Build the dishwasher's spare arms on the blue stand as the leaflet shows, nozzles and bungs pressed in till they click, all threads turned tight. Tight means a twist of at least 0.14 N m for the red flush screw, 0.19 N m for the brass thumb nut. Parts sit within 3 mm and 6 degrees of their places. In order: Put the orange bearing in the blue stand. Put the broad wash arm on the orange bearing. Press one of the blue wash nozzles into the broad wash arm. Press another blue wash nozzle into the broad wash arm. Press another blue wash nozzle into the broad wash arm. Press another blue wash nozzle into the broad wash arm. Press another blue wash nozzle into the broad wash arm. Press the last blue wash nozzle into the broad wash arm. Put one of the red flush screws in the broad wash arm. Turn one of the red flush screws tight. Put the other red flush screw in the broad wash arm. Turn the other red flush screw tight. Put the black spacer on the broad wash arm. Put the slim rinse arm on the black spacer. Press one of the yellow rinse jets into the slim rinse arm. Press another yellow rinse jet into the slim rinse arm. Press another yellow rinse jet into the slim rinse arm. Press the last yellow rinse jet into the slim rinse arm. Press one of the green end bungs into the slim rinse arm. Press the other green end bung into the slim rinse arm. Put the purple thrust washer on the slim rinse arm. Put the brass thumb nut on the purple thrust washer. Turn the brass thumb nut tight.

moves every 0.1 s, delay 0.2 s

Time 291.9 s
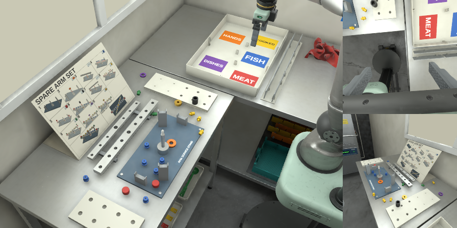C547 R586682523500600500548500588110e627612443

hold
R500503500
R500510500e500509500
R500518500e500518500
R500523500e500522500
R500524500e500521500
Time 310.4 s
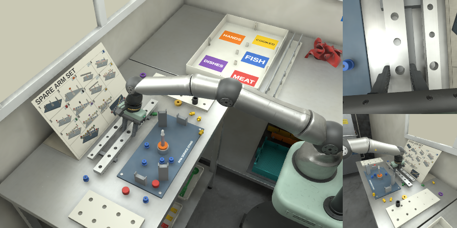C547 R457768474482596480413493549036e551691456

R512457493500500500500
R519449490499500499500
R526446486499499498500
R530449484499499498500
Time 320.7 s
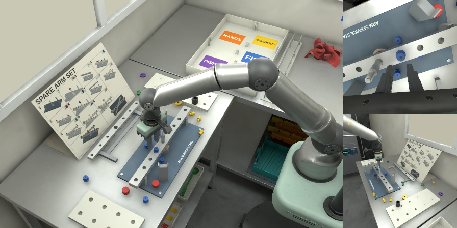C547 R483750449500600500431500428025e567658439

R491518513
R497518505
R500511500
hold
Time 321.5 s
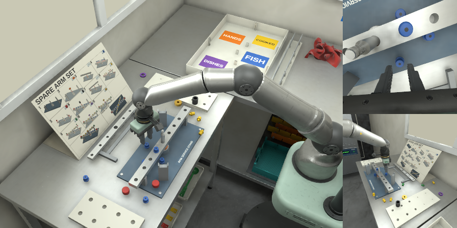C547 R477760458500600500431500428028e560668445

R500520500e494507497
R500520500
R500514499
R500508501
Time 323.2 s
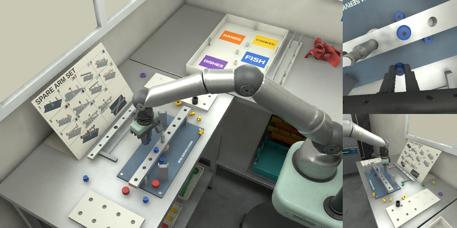C547 R477758456500600500431500428016e560667443

R507485465
R508493462
R507501467
R505504475
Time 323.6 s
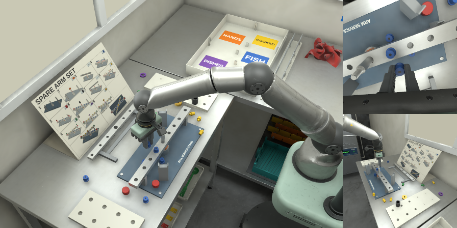C547 R480749442500600500431500428016e564660438

R503503487
R501501496
hold
hold
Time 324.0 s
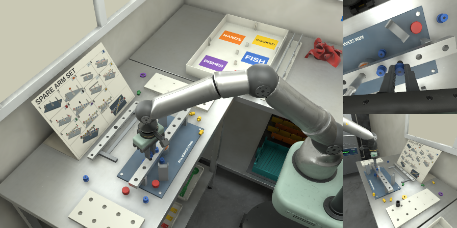C547 R482750434500600500431500428016e566658433

R500504501
R499509501
R499510500
R500509500
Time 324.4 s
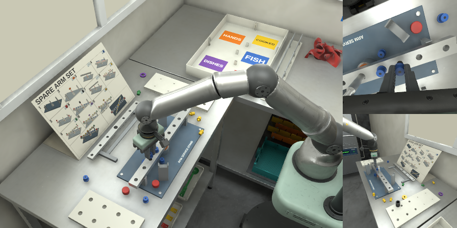C547 R482751434500600500431500428016e566658433

R501510500
R500512500500500499500e496506497
R501516500e495507497
R502519500e494507498
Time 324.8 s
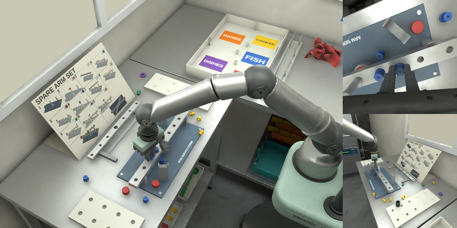C547 R482755434500600500431500428016e565659433

R502516500500500499500
hold
hold
R501508500
R500502500500500500510
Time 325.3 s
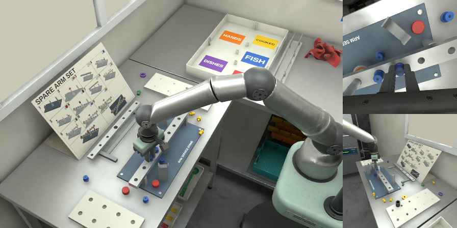C547 R482756434500600500431500428016e564660432

R500500500500500500509
R499496500
R500486500500501500500
R500475497500502500500
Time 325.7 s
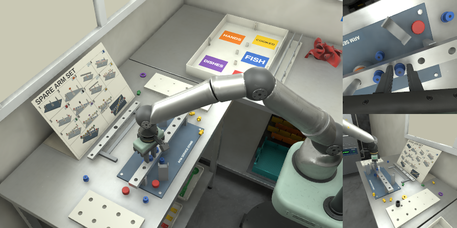C547 R482756434500600500431500428025e564660432

R499469485500507500500
R497471471500512500503
R496478460500514500500
R496488454500514500500
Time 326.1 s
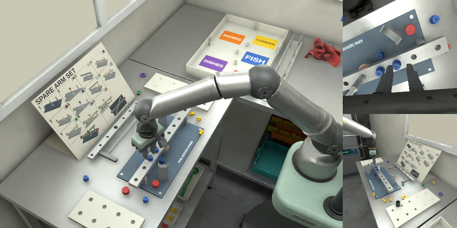C547 R481745429500600500425500433025e566657431

R495505451500515500500
R495521452500516500500
R496533460500516500500
R498539471500515500500e490519478
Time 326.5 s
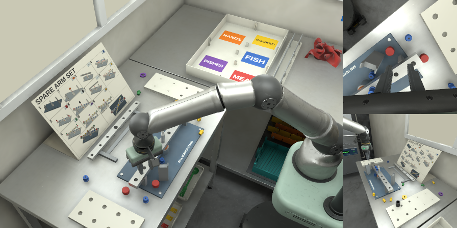C547 R479743409500600500412500452028e566658421

R499537485500511500500e491516485
R499531495500507500500e493512493
R500517501500504500500
R500506500
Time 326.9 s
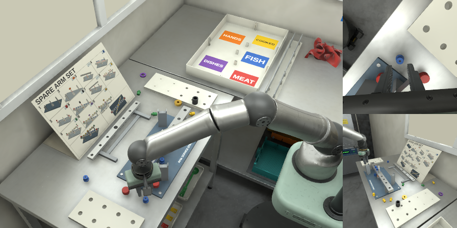C547 R478760398500600500404500471028e561667412

hold
hold
R500511500
R500520501
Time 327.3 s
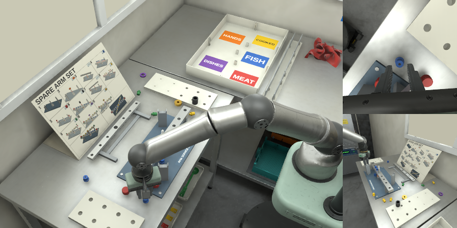C547 R478762398500600500404500472028e560668411

R500521501
R501514500
R501508499
R500504500500500500472
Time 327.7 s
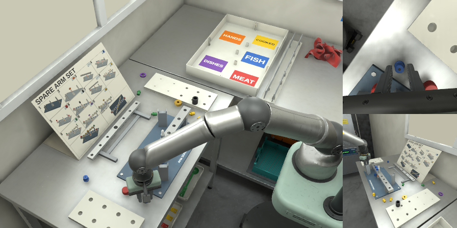C547 R478769398500600500404500472028e559670411

hold
hold
hold
R500498500
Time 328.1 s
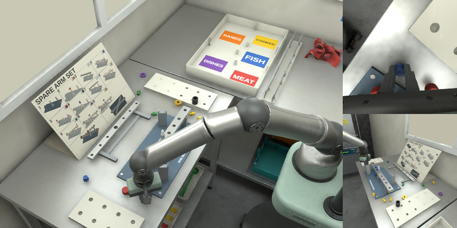C547 R479770398500600500404500472016e558671411

R500487500
R499474502500502500500
R499463508500509500500
R499458515500517500500
R499462523500519500500
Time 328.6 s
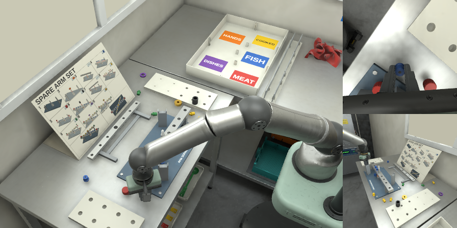C547 R478765399500600500404500473016e560669412

R498471530500518500500
R497485535500518500500
R497496538500517500500
R497505534500515500500
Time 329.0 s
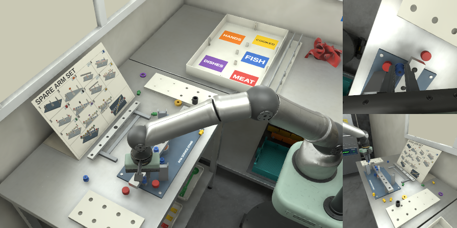C547 R478749408500600500400500500016e564662415

R498509527500512500500e496504506
R499507515500506500500
hold
hold
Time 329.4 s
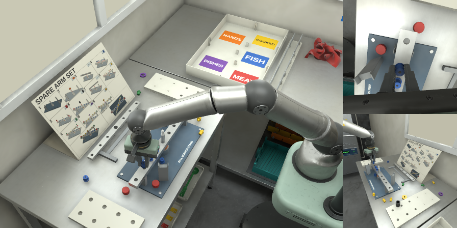C547 R477749423500600500403500523016e563663420

hold
hold
R500505500
R500510499
R500510499
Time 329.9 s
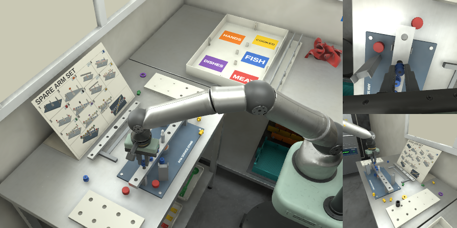C547 R477750424500600500403500524016e562663420

R500509500
R501510500
R501512500
R501515500500500499500
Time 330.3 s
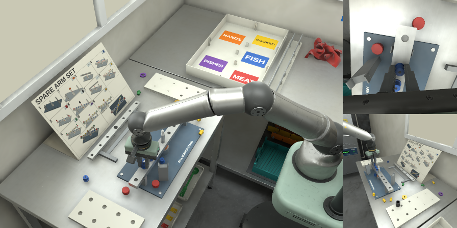C547 R477754424500600500403500524016e561664420

R502519500
R502516500500500498500
hold
hold
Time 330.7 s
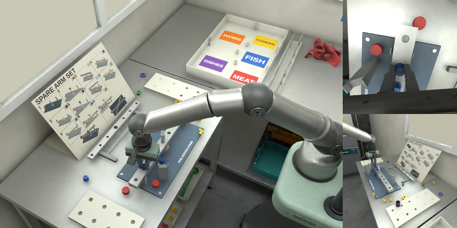C547 R477756424499600500403500524016e561665421

R501508500500500499500
R500502500500500500510
R500500500500500500509
hold
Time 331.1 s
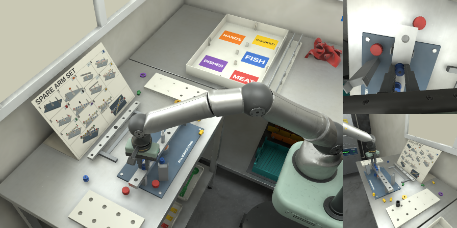C547 R477756424500600500403500524016e561665421

hold
R500497501
R500488500
R499479500
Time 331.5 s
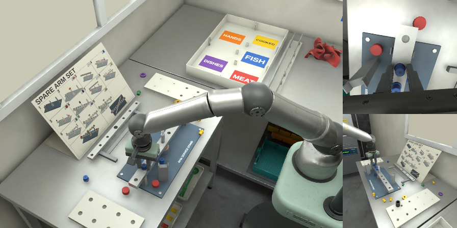C547 R477756424500600500403500524025e561665421

R493479500500501501500
R485485500499504502503
R476496499497511506500
R468505499495517512500
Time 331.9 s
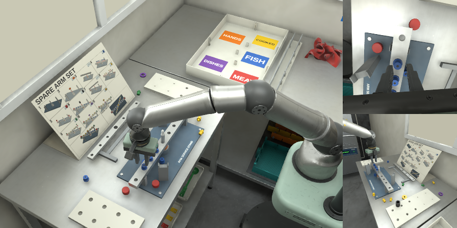C547 R474748424498600499403499525025e562663421

R463511499492522515500
R460514499490525517500
R457515498488526518500e492512500
R458514498486525517500e491515501
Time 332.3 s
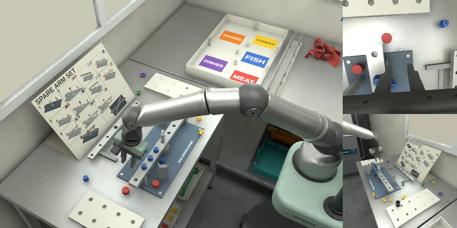C547 R460750423480598493415486551028e559667422

R458514498484524516500
R458515499482523516500
R460514499482521515500
R463513499483519514500
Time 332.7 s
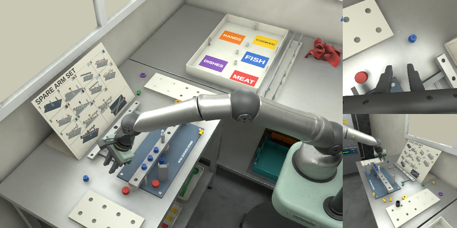C547 R441757422453587485445484582028e555674424

R470510499485515511500
R478508499489510507500
R488503500494505504500
hold
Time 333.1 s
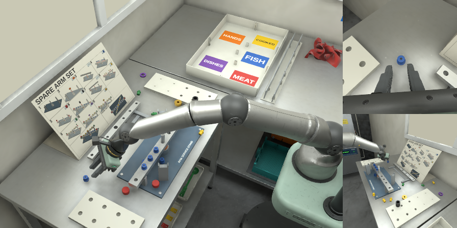C547 R427762422434573481470498595028e550684429

R500500500
R500501500
R499502500
R493508498
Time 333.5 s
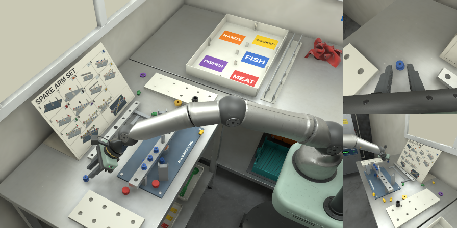C547 R425762422432571480472500596028e549687430

R486515496
R486515496
R491509497
R495505498
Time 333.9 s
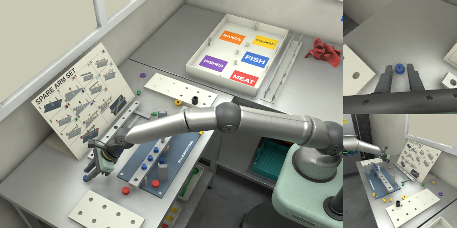C547 R421767421433571480472500596028e546693429

R497503498
hold
R500500500500500501472
hold
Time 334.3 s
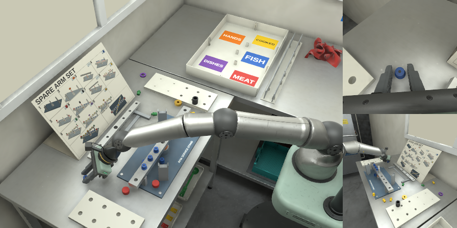C547 R419769420432571480472500596028e545699428

hold
hold
R501499500
R508492503
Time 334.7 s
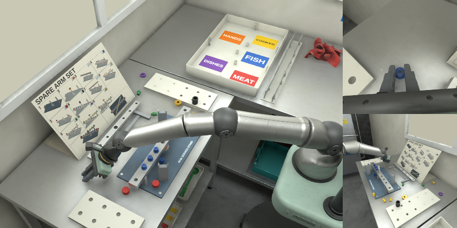C547 R419769420432570480472500596016e545699428

R517483507500501499500
R529475512500505498500
R537473517500509497500
R543471524500511497500
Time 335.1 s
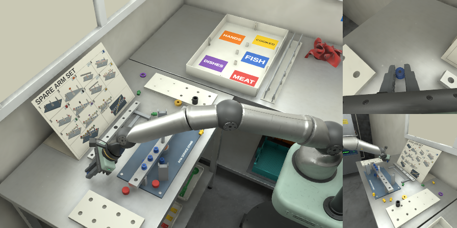C547 R424764422432571481474500596016e547691429

R546472528500513497500
R548474529501513497500
R548475529501513497500
R547476530500514498500
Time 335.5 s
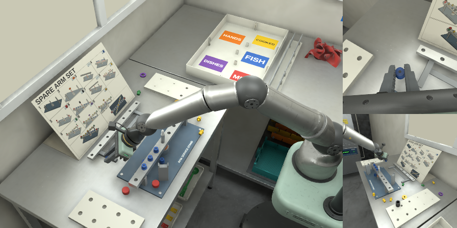C547 R443751433432573493491501600016e559666429

R547476531500514499500
R548477531501514499500
R548478531501514500500
R549481532501514501500
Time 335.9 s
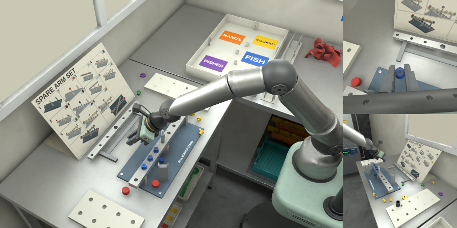C547 R465741446434574507511500599016e575649426

R549486532501514501500
R545494529501513501500
R540504526501511501500
R530518521500510501500
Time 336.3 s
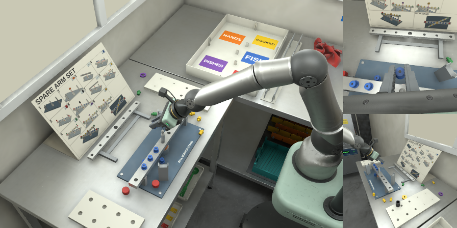C547 R486733459435573521531500595016e591638422

R519529514500510502500e493502515
R509533507501508502500e484506514
R504528503501505501500
R500516499500502501500
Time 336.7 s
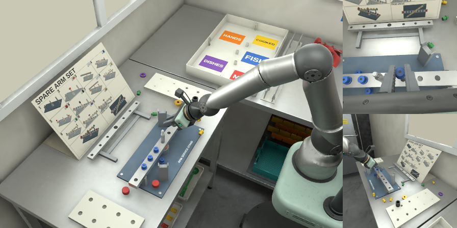C547 R498743467437571532545500589016e595636426

R500505499
hold
hold
R500505500500500499500
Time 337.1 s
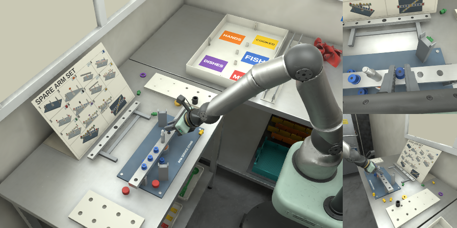C547 R498748467438570534548500588016e590638429

R500509500
R500510500
R500508500
R500509499499500499500
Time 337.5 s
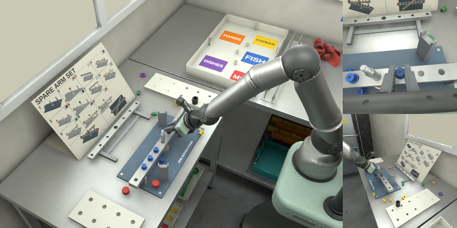C547 R498751467438571534548500588016e589639429

R500511499
R500514498499500498500
R500517498498500497500
R500517498498499496500
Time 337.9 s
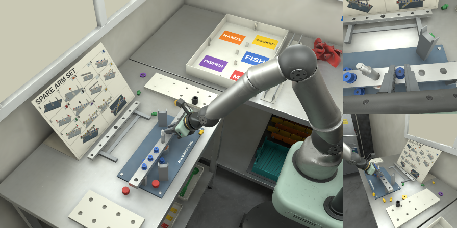C547 R498753467438571534548500588016e587640430

hold
hold
R500507499499500498500
R501501499500500500510
R501500500500500500509
